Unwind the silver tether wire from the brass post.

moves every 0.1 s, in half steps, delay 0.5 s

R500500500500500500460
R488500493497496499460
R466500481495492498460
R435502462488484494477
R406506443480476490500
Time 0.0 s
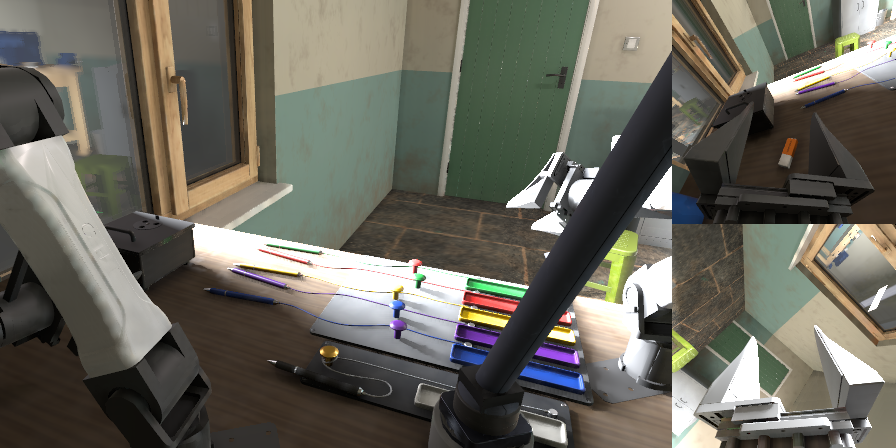C522 R589571446456526586427435482075 L430569388542514590576549457075

R388512427473472484500
R380520415466470479500
R380528411465472472500
R386534413467474467500
R390536417469476464500
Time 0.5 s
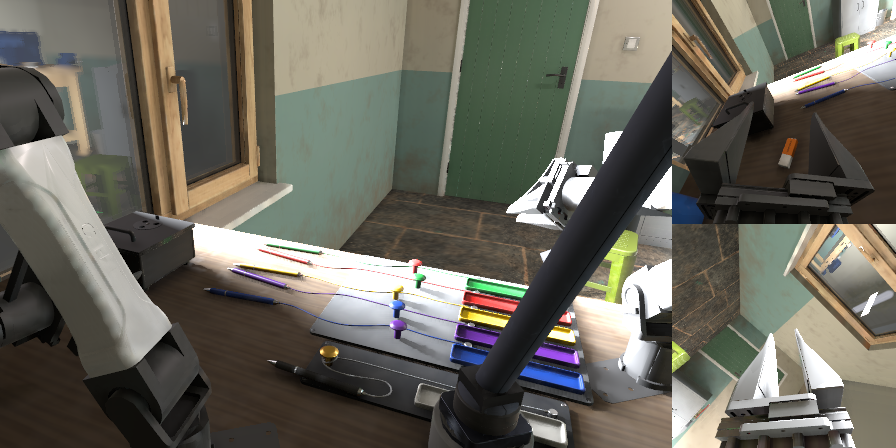C522 R580568442449526582428436475028 L430569388542514590576549457075

R391532419477476460500
R392526421483474459500
R391522423487472459500
R392522423493470457500
R392522421497468457500
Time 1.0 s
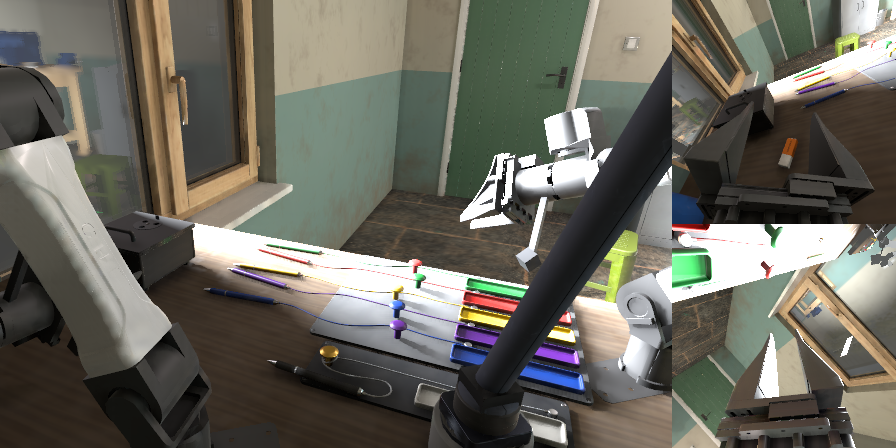C522 R553569425433544559428440464028 L430569388542514590576549457075

R395524415501466455500
R398530411505464455500
R404536406512460455500
R414544402516458455500
R426552396521454455500
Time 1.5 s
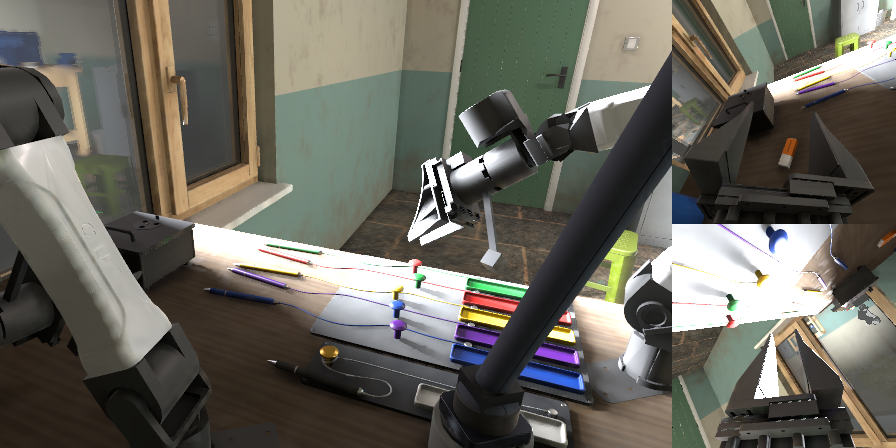C522 R527571409433563539427453449028 L430569388542514590576549457075

R437560390525452455500
R452562394527454459500
R464558404529458462500
R476548425526464470500
R485538445524472475500
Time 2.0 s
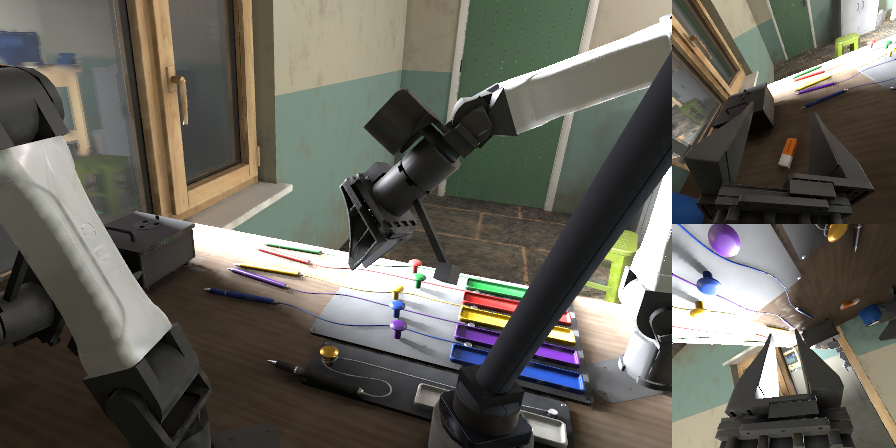C522 R504575390439576525436472429028 L430569388542514590576549457075

R495528467518480482500
hold
R506510499
hold
hold
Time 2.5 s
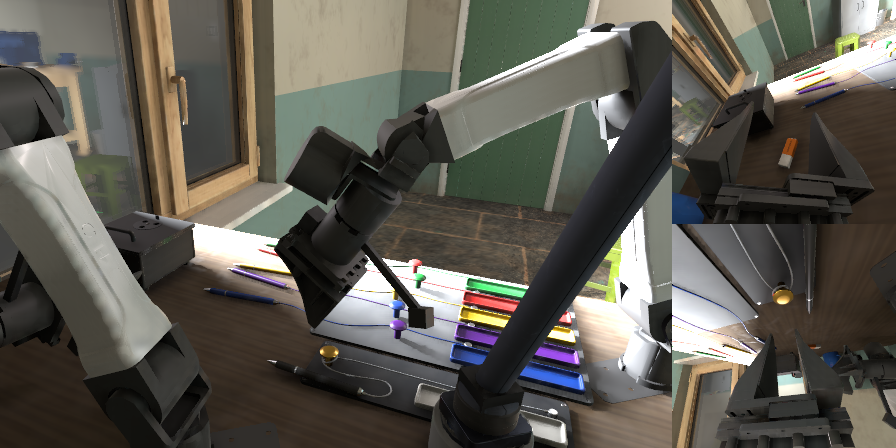C522 R494584371448583520454492412028 L430569388542514590576549457075

R497510495502502499500
R489522477500504500500
R484534466497506504500
R478542462494508507500
R477542471494510510500
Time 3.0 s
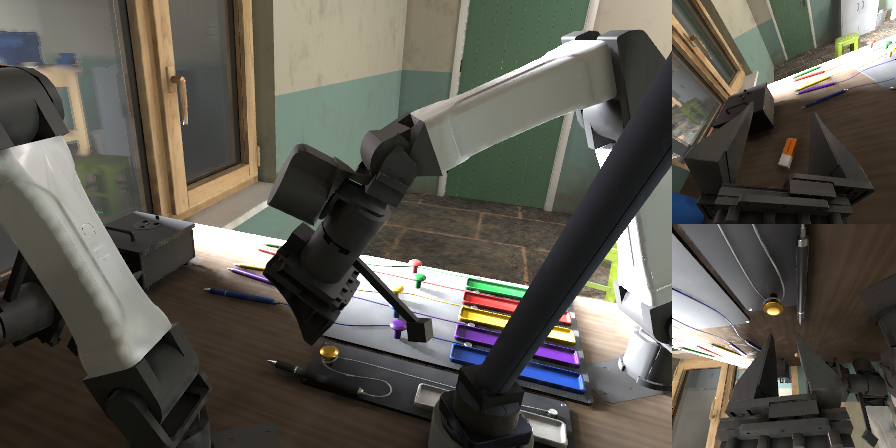C522 R493586368451584521458498409028 L430569388542514590576549457075

R482542484
R483534492
R486528498
R487520500
hold
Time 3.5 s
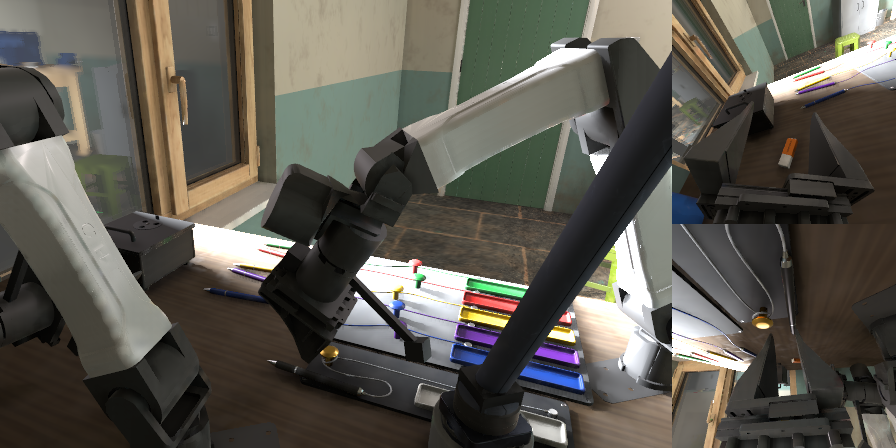C522 R492592363452585521457497410028 L430569388542514590576549457075

hold
R488510499499502503493
R488512499
R488514497
hold
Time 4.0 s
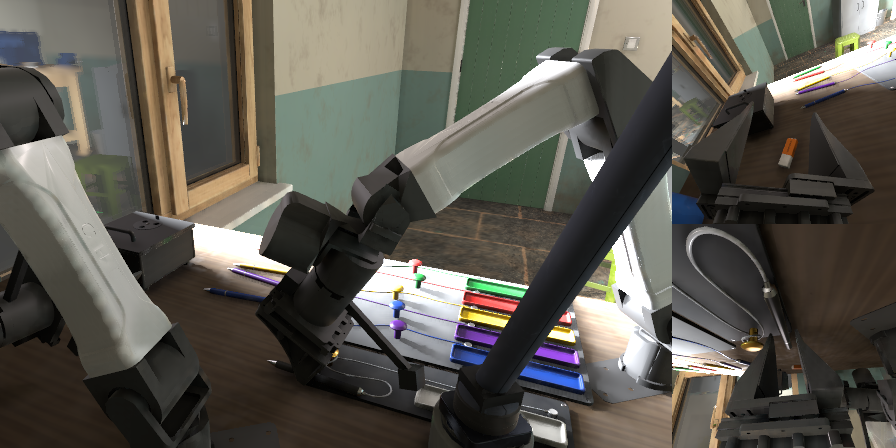C522 R491597362451584521455496411028 L430569388542514590576549457075

hold
hold
hold
R488510497495502504476
hold
hold
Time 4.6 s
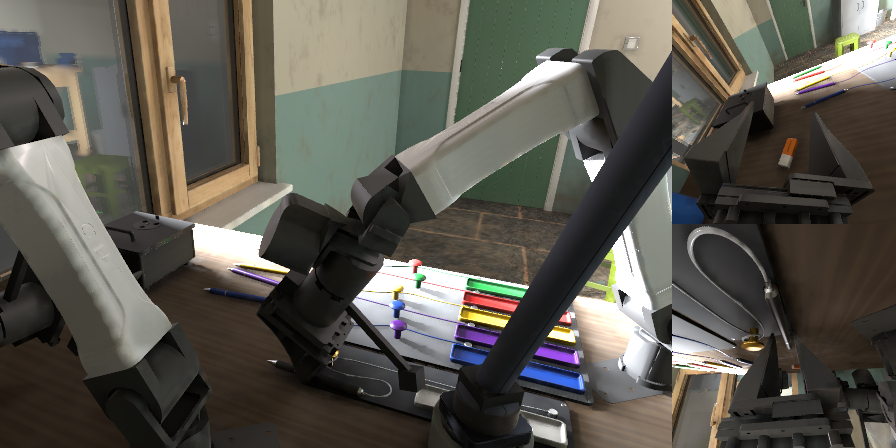C522 R491598363451584522455497411024 L430569388542514590576549457075

R488512497495502504500
hold
hold
hold
hold
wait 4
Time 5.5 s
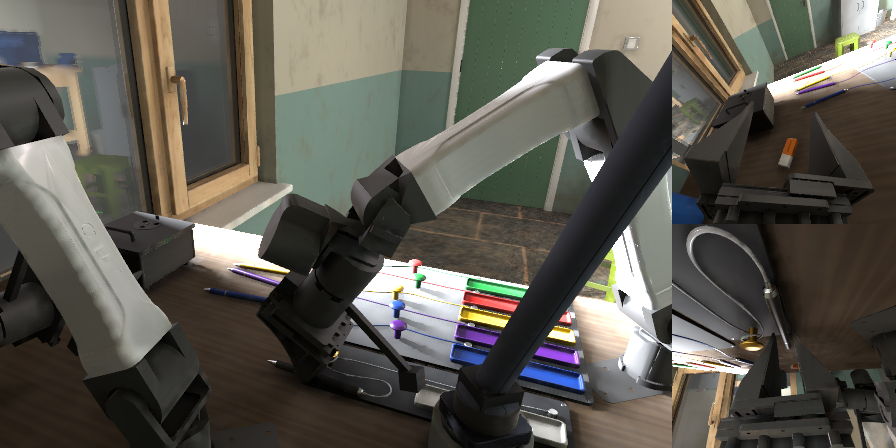C522 R491598363451584522456498410021 L430569388542514590576549457075

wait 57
R491506500484506508510
R493504499475506512504
R496504506478506510500
R494506501
hold
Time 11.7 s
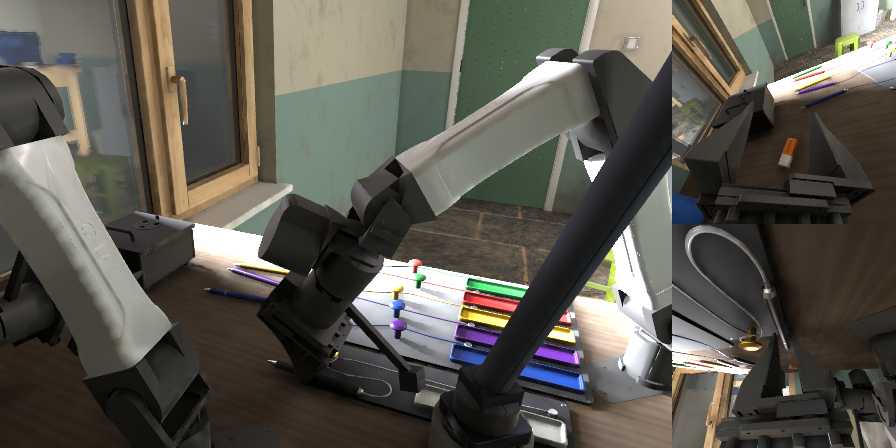C522 R491598362451584522457497410019 L430569388542514590576549457075

hold
hold
hold
R495510503499502503477
hold
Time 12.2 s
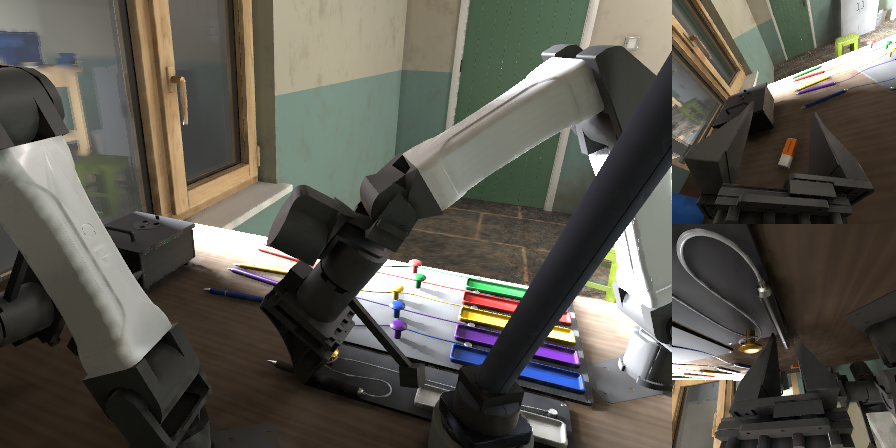C522 R491597362447584514455486412023 L430569388542514590576549457075

hold
R489508492
hold
hold
R493486494495500503500
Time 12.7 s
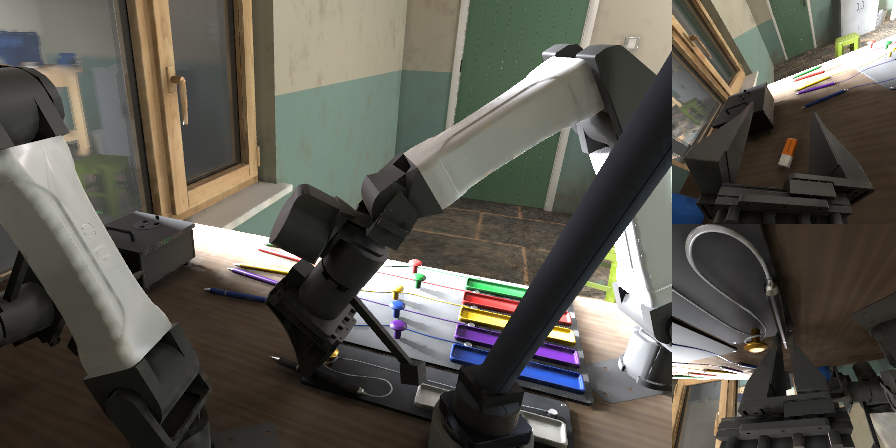C522 R491597363447584515455487412009 L430569388542514590576549457075

R493460494
R474424483497500508500
R455396470504498514500
R433384461513498518500
R421388460519498522500
R410400474525502526500
R404408494526506527500
R391422523526508527500
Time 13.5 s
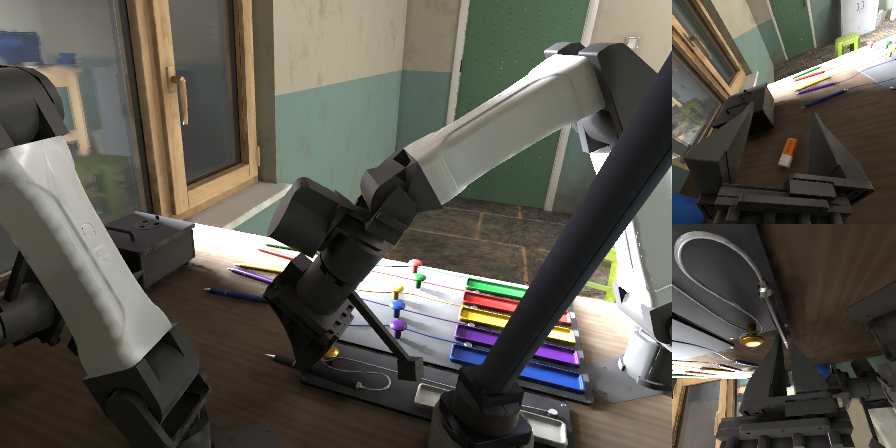C522 R488591362444582514456485412009 L430569388542514590576549457075

R383438553524508526500
R385460585518506520500
R397476611516500515500
R421488628514494511500
R450498637510486506500
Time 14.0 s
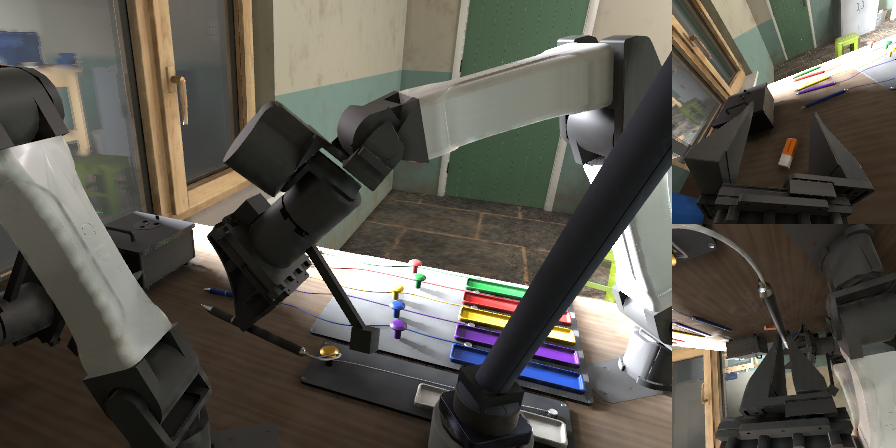C522 R470569354429568519460484410009 L430569388542514590576549457075

R476508642505480502500
R495510639502474499500
R523512628501470497500
R551512617500466496500
R583504596499462498500
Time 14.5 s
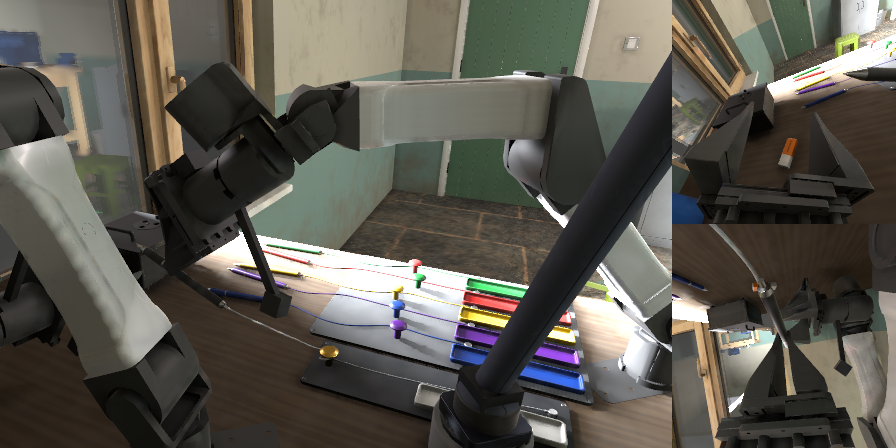C522 R450561373422555529458487410009 L430569388542514590576549457075

R601498578498460501500
R617494551498460501500
R625494525501460502500
R631492496501460502500
R634496470503462501500
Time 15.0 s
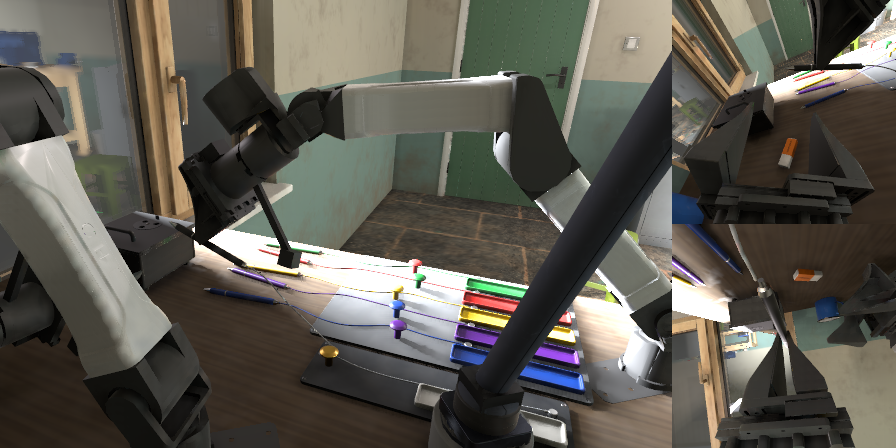C522 R455566401423559522465489407009 L430569388542514590576549457075

R631494445503462501500
R626494425502464499500
R613492407502466499500
R603490389503468496500
R593490374502468495500
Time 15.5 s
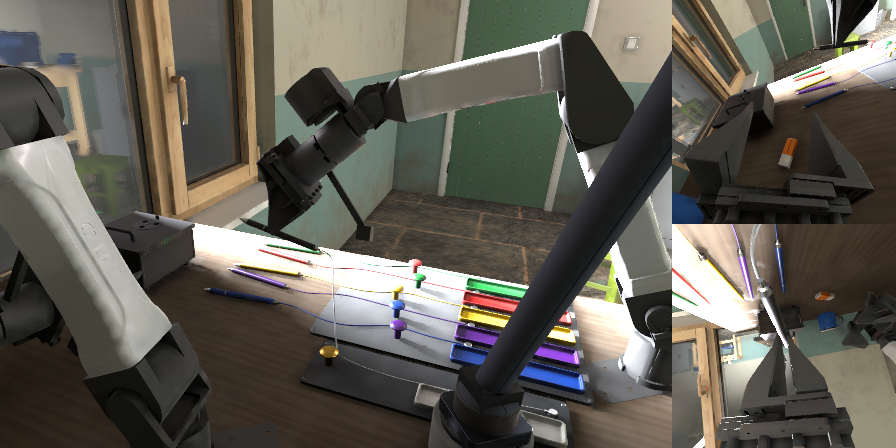C522 R481567410423564507481487403009 L430569388542514590576549457075

R582490364502470495500
R566486358501474493500
R549482360501478493500
R529478380501486493500
R518480407499494494500
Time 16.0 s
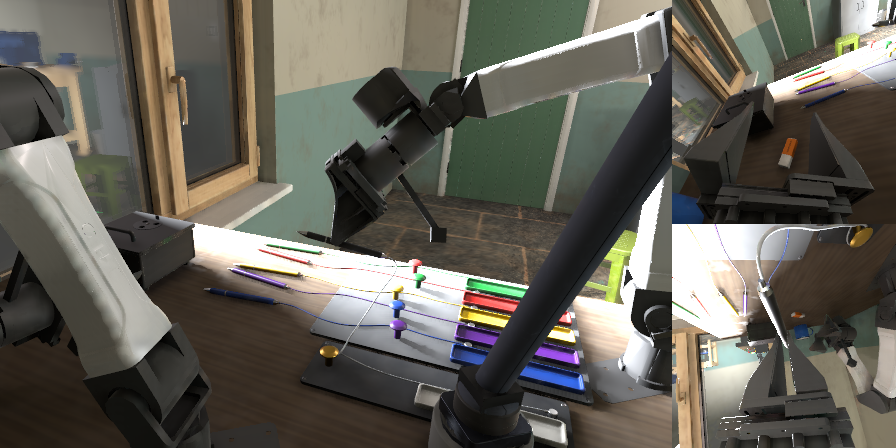C522 R503566395424564493499488401009 L430569388542514590576549457075

R512488446499500494500
hold
hold
R507500501
R505500502
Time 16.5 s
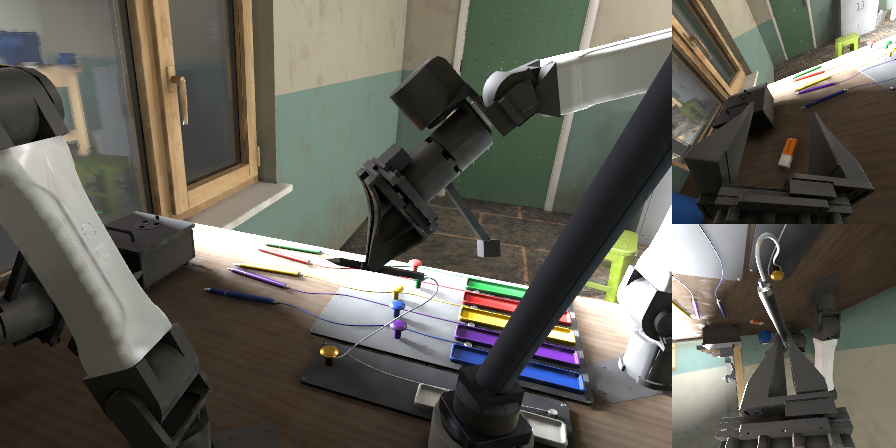C522 R512561367427565479519489402009 L430569388542514590576549457075

R504498498
R498490481499500498500
R489478459499498498500
R467462431499496498500
R446448415499496498500
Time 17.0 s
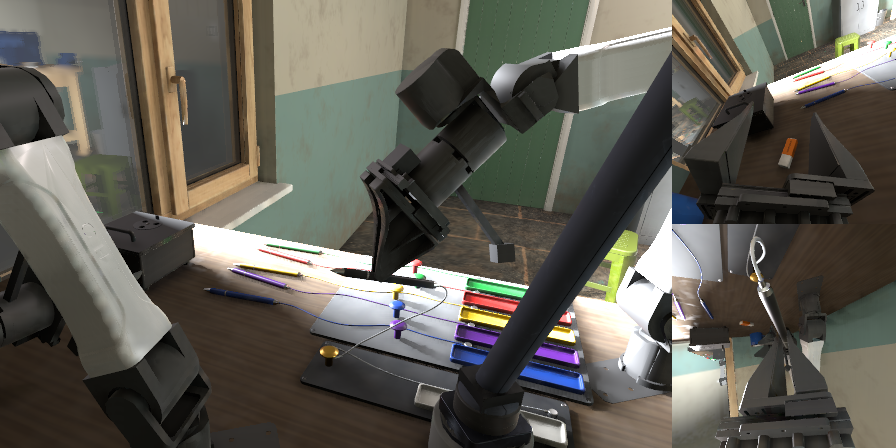C522 R513560362428566478519489402009 L430569388542514590576549457075

R421440418500500496500
R403440431499508494500
R392452445500522496500
R394470459499536498500
R403486477498548501500
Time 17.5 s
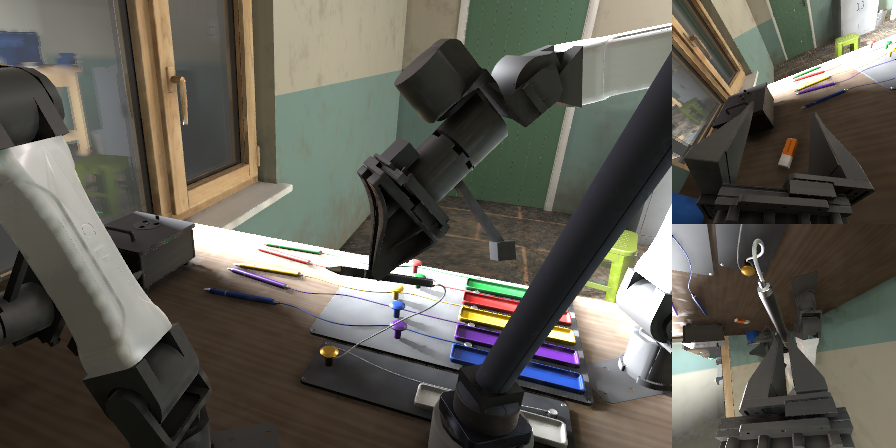C522 R509556355428565476523489403009 L430569388542514590576549457075

R406490498498558505500
R404486526498562510500
R401478547500564513500
R394476566501562517500
R388480577501558521500
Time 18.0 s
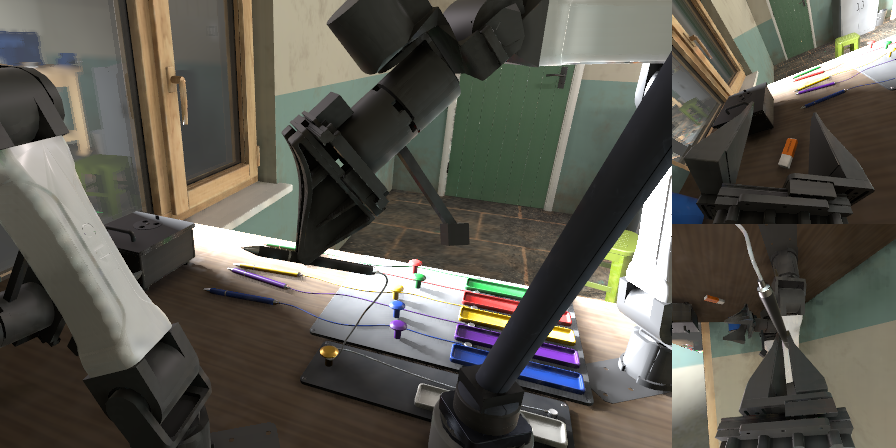C522 R488544341425562478519489402009 L430569388542514590576549457075

R386486587504546522500
R385488599505534524500
R397486613505520524500
R413486630505510524500
R440484639
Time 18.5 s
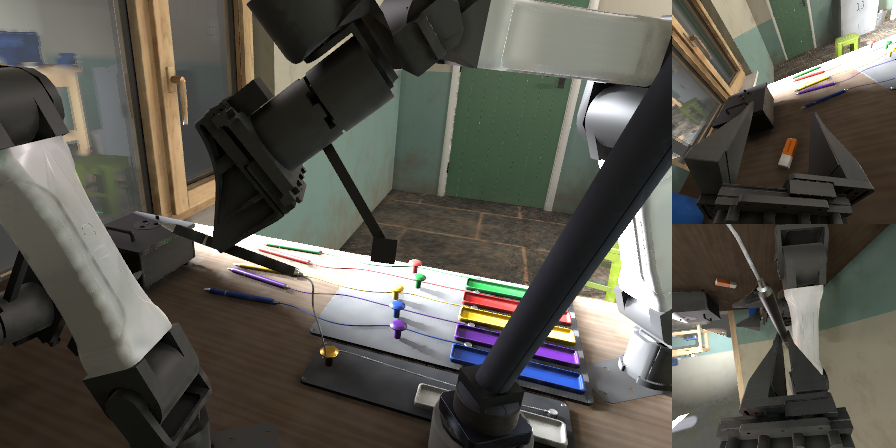C522 R469540345417556504488488401009 L430569388542514590576549457075

R460478641
R485482640502492508500
R510494637498490496500
R540504627496490486500
R568510616494490478500
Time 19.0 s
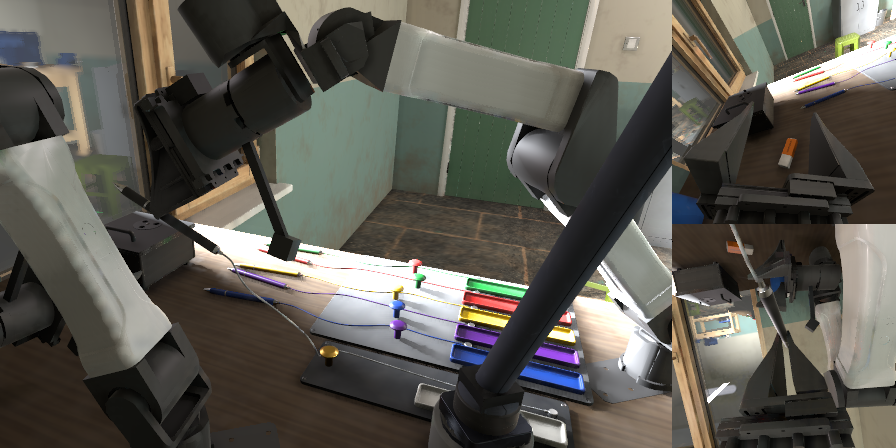C522 R451540367414545522470488405009 L430569388542514590576549457075

R596514596492490475500
R621506578493490477500
R639502551494490478500
R648500527496492482500
R650504500496492486500
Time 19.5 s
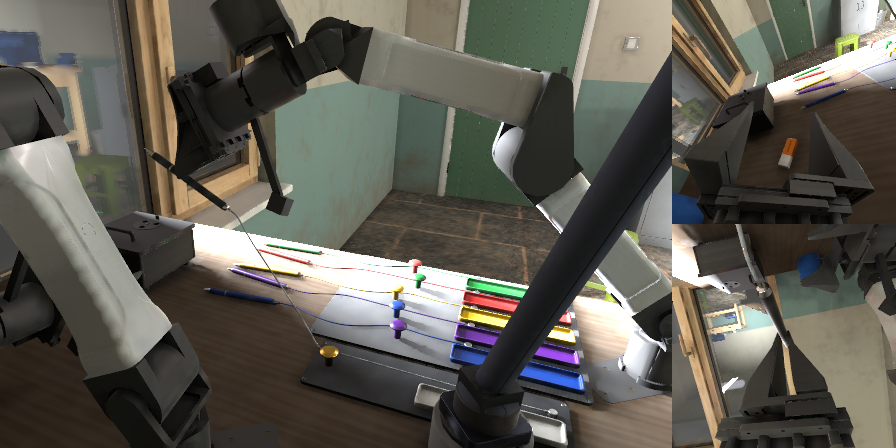C522 R451539396414546523468488406009 L430569388542514590576549457075

R650508480497494488500
R646510462498494492500
R635516445498496492500
R624518426498496492500
R612520409498498492500
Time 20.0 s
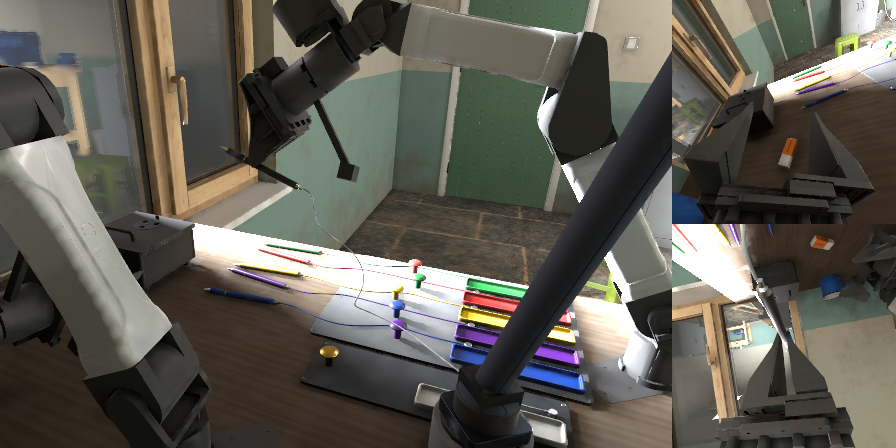C522 R476541410422560520467488406009 L430569388542514590576549457075

R598526398498500492500
R591542393498504490500
R583566399498508490500
R573588412496510491500
R562608431497512495500
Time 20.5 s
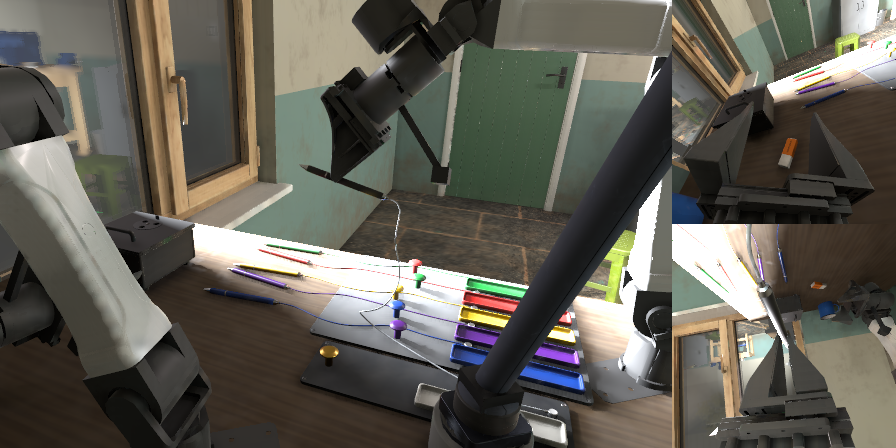C522 R504544400427566516470489405009 L430569388542514590576549457075

R546618443498512496500
R531626452498512496500
R517628461496510495500
R505622469494510492500
R495612476493510490500
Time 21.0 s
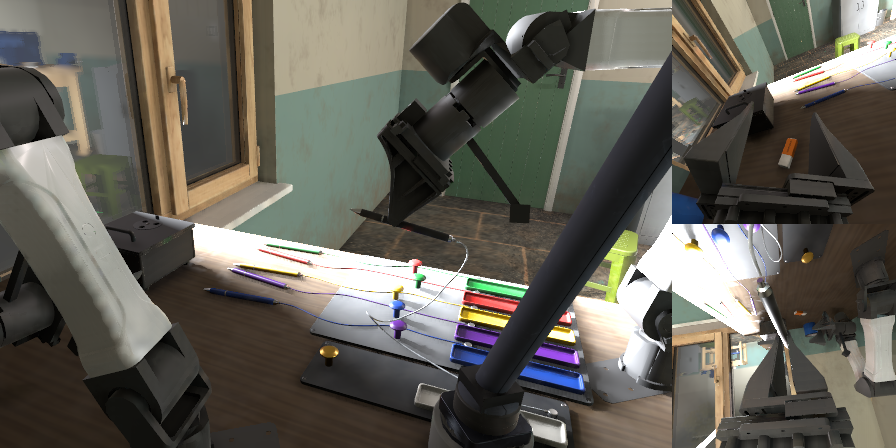C522 R521555378432573512472489405009 L430569388542514590576549457075

R489596481493508490500
R487582486492508493500
R489564490494506496500
R489546490
R487526491
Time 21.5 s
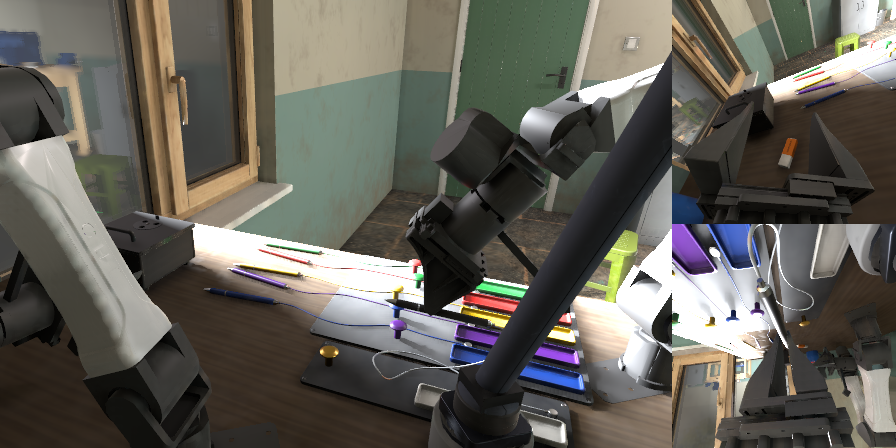C522 R531582369442580512468491406009 L430569388542514590576549457075

hold
hold
R495504494
hold
hold
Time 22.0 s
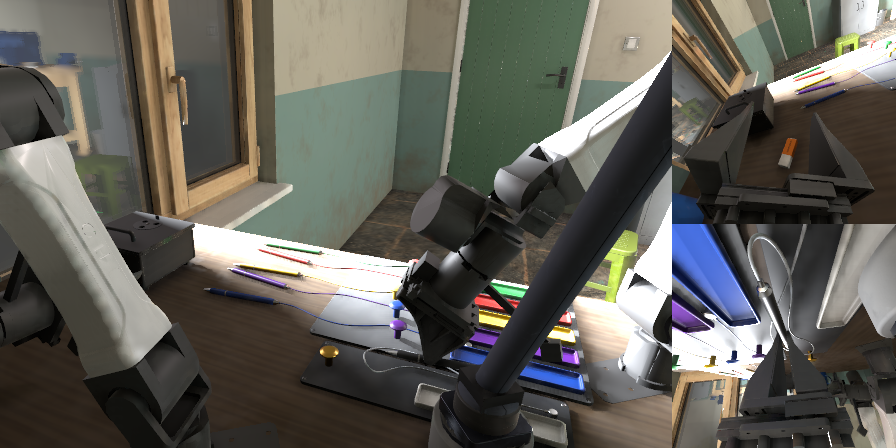C522 R531597367449585512465492407009 L430569388542514590576549457075

hold
hold
hold
hold
hold
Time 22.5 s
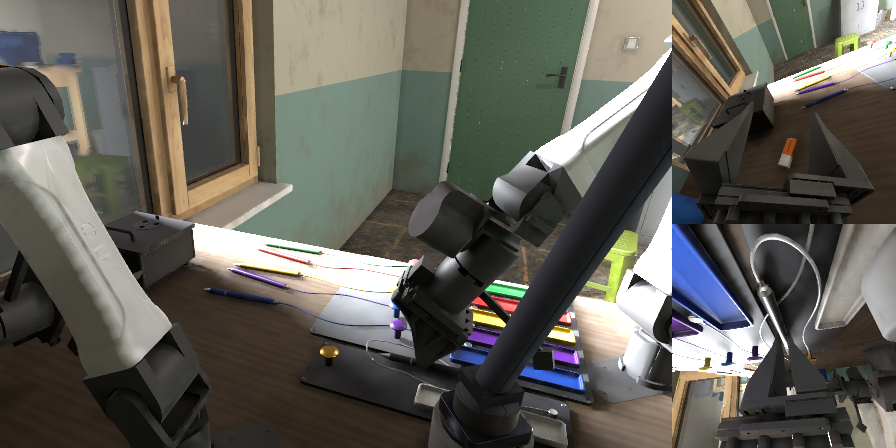C522 R529597367445583512465490407009 L430569388542514590576549457075

hold
hold
hold
hold
hold
hold
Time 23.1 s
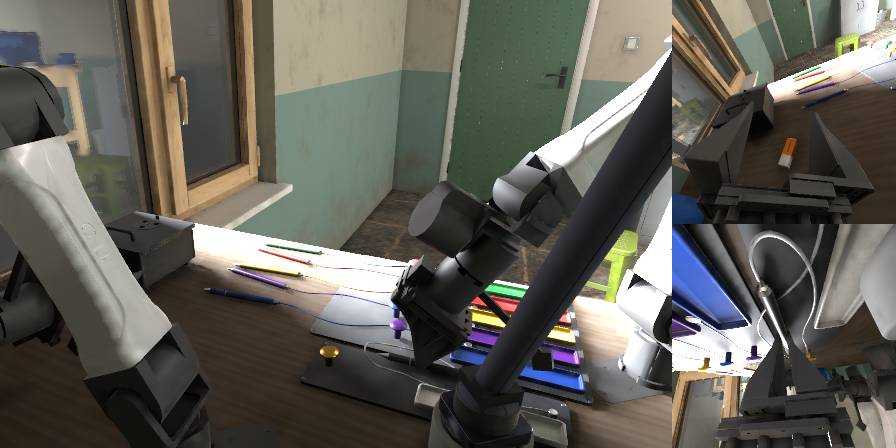C522 R529597367445583512465490407009 L430569388542514590576549457075

R510508498498500496500
hold
hold
hold
hold
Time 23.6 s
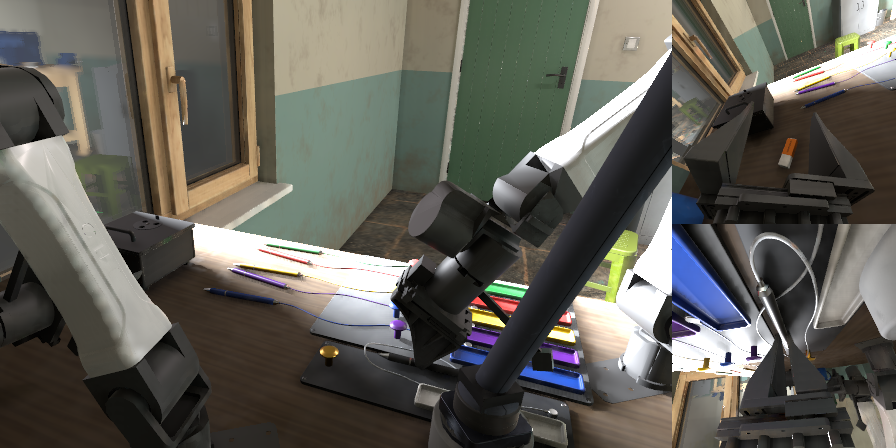C522 R529597367445583512465490407009 L430569388542514590576549457075

hold
hold
hold
hold
hold
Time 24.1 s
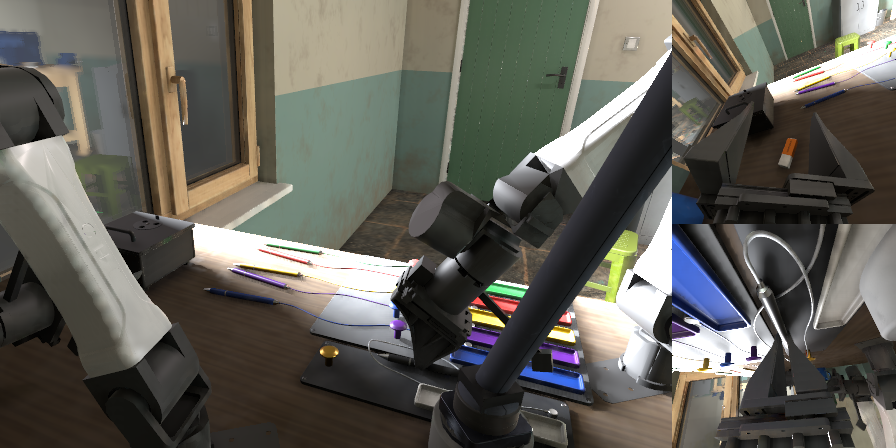C522 R529597367445582512465490407009 L430569388542514590576549457075

hold
hold
hold
hold
hold
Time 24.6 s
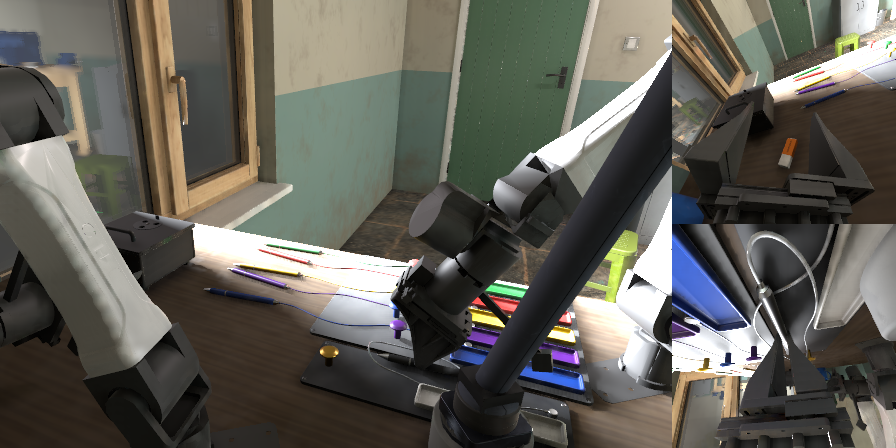C522 R529597367445582512465490407009 L430569388542514590576549457075

hold
hold
hold
hold
hold
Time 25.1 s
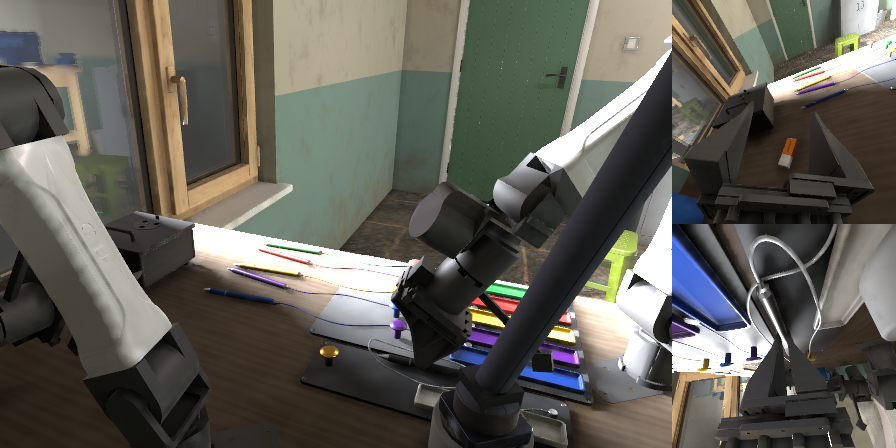C522 R529597367445583512465490407009 L430569388542514590576549457075

R506508488
R505510482
R504510480
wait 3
R504508485492502497515
hold
hold
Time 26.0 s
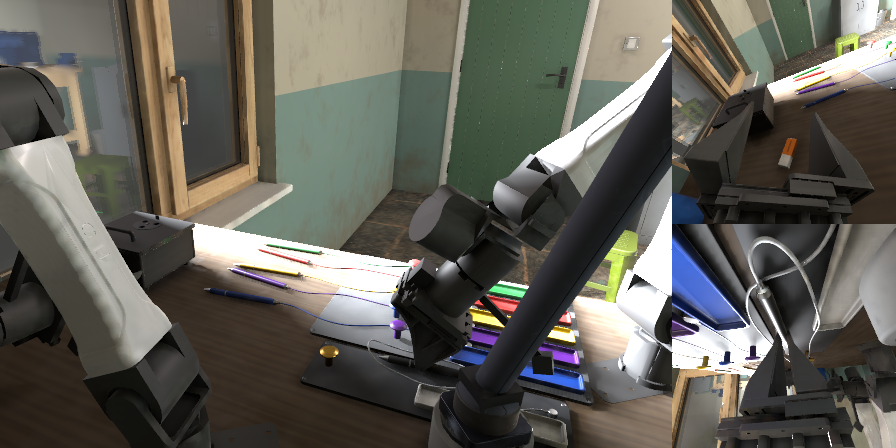C522 R529597366445582514465493406009 L430569388542514590576549457075

hold
hold
hold
R501506473
R503490474
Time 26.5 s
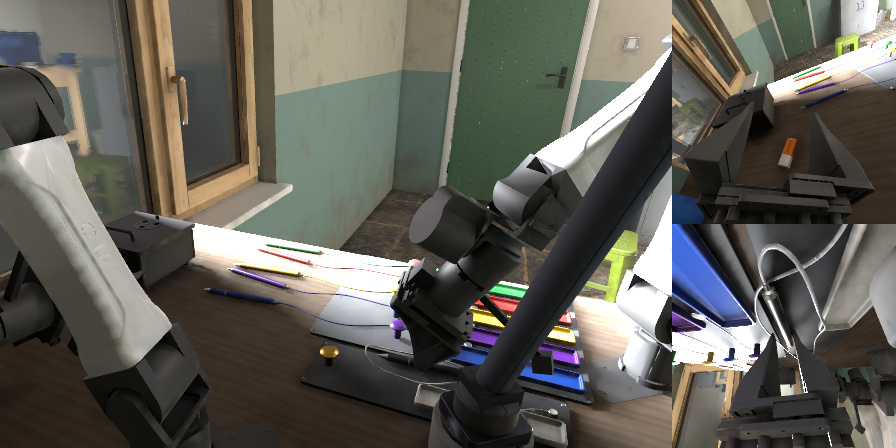C522 R529597367446582517464496407023 L430569388542514590576549457075

R509470476484498499500
R520438482485496501500
R535412499493496503500
R559406512497490508500
R581412526503486512500
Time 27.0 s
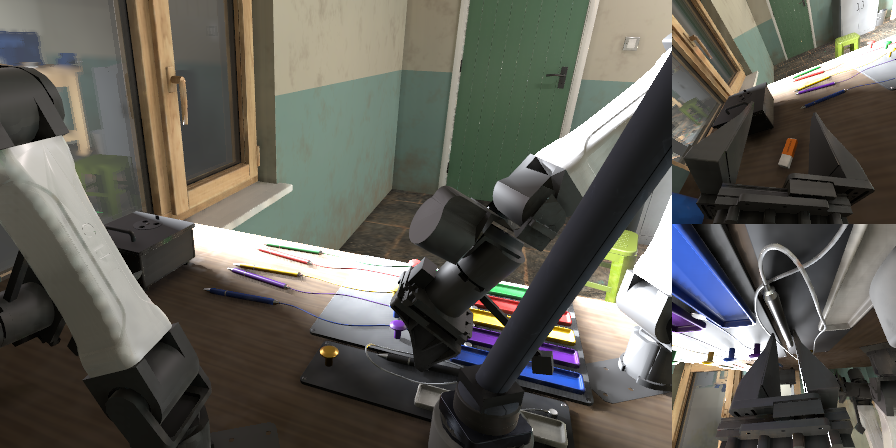C522 R529597367446582517464496407023 L430569388542514590576549457075

R599424535507480514500
R604434537510478515500
R595450532510476511500
R578464525508478507500
R557486513507482501500
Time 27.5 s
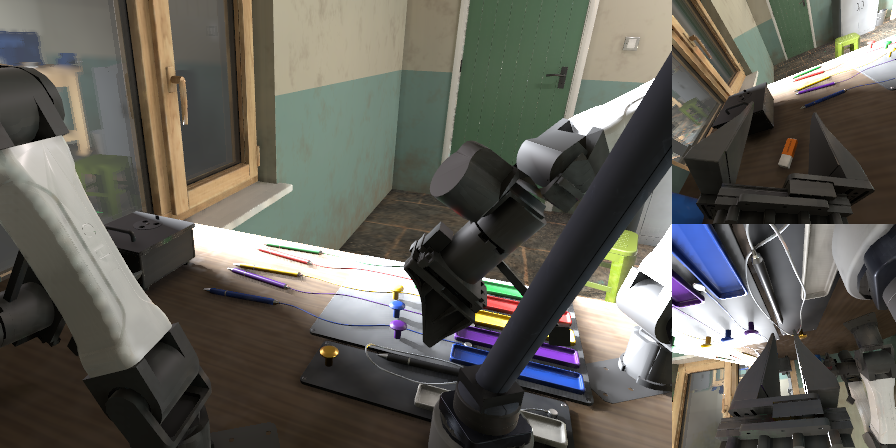C522 R532580367437577511467486407024 L430569388542514590576549457075

hold
hold
hold
R508506498
hold
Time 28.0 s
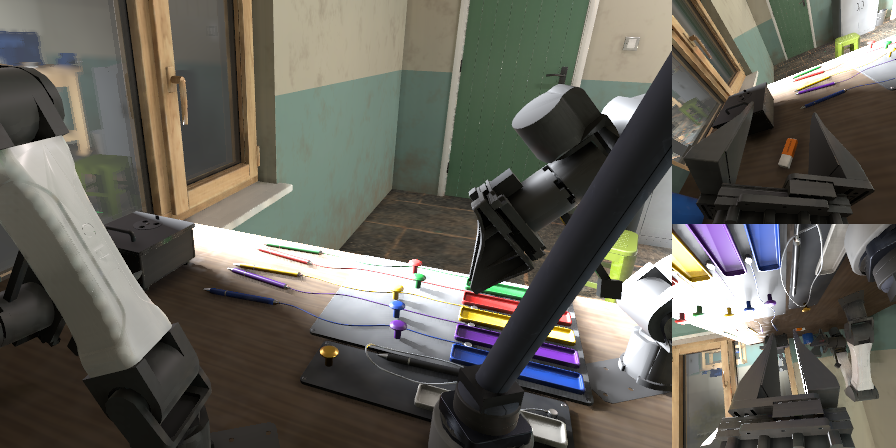C522 R546568373427567509476487404024 L430569388542514590576549457075

hold
hold
hold
hold
hold
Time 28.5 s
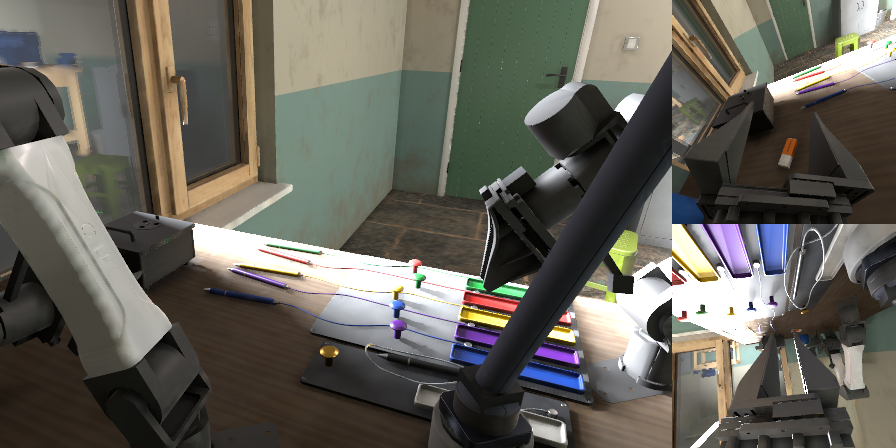C522 R548568373427568507479488403024 L430569388542514590576549457075

hold
hold
hold
hold
hold
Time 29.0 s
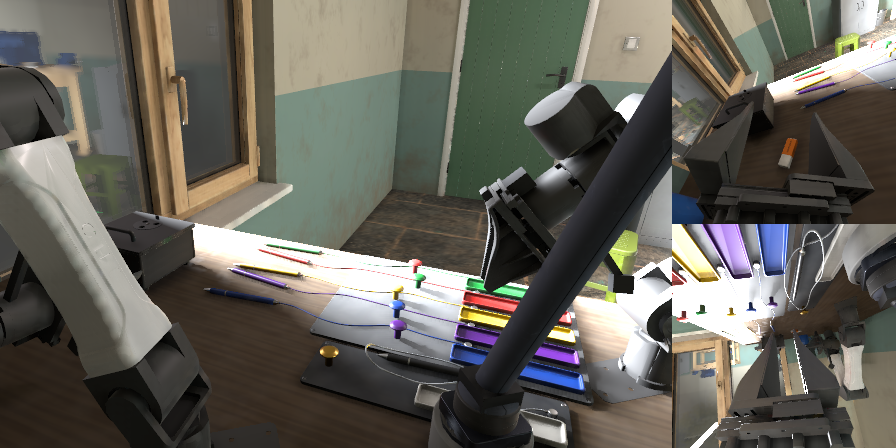C522 R548568373427568507480488403024 L430569388542514590576549457075

hold
hold
hold
hold
hold
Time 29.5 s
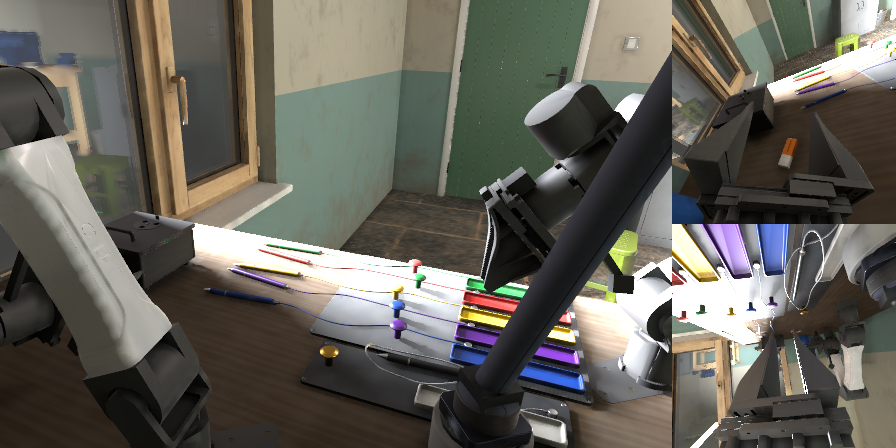C522 R548568373427568507480488403024 L430569388542514590576549457075

done
